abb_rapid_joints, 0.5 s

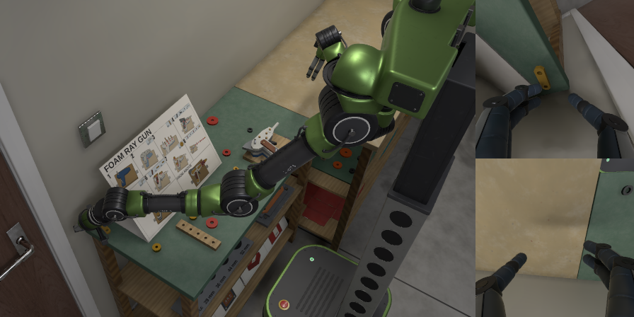R joints 27 -4 128 -32 -86 -127, 421 -459 178, 23 -11 -97, -7 99 -13, 86, tips 0 -52 145, 12 52 147, -12 51 146. L joints 33 32 54 4 -39 -144, 695 536 51, 43 -25 -87, 50 87 0, 40, tips 0 29 145, 12 -28 146, -12 -28 146. Torso joints 708. Base. Camera -116 1025 1281, 35 -59 -73, -84 -54 3
T_ROB_R: MoveAbsJ [27.3,-4.0,128.3,-32.3,-86.1,-126.7], vmax, fine, tool0;
T_ROB_R: g_MoveTo 86.4;
T_ROB_R: Set_thumb [0.0,-52.3,145.1];
T_ROB_R: Set_index [11.5,51.6,146.7];
T_ROB_R: Set_middle [-11.5,50.9,146.5];
T_ROB_L: MoveAbsJ [32.8,32.3,54.5,4.2,-38.7,-143.8], vmax, fine, tool0;
T_ROB_L: g_MoveTo 40.0;
T_ROB_L: Set_thumb [0.0,29.1,145.1];
T_ROB_L: Set_index [11.5,-28.1,146.1];
T_ROB_L: Set_middle [-11.5,-28.0,146.3];
Set_torso [708.4];
Set_base [0.0,0.0,0.0];

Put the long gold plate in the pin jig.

T_ROB_R: g_MoveTo 86.5;
T_ROB_R: Set_thumb [0.0,-51.8,145.1];
T_ROB_R: Set_index [11.5,51.4,146.7];
T_ROB_R: Set_middle [-11.5,50.5,146.5];
T_ROB_L: MoveAbsJ [32.8,32.7,50.5,4.6,-35.1,-144.2], vmax, fine, tool0;
T_ROB_L: g_MoveTo 40.2;
T_ROB_L: Set_thumb [0.0,29.2,145.0];
T_ROB_L: Set_index [11.5,-28.4,146.2];
T_ROB_L: Set_middle [-11.5,-28.3,146.4];
Set_base [0.0,-0.1,0.0];
